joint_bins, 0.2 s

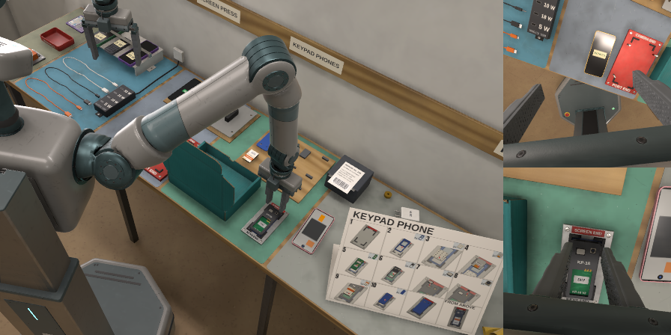R joints -25 134 -51 121 -28 9 -7, 268 -629 58, 0 0 -100, -48 -88 0, 42. L joints 111 8 -85 93 111 -96 87, 517 -67 348, 0 0 -100, 0 -100 0, 128. Torso joints 706. Base. Camera -593 -632 1279, 63 7 -77, 16 -99 5

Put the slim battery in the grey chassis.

120 141 147 128 136 135 138 84 128 128 128 128 128 128 128 255 128 128 128 128
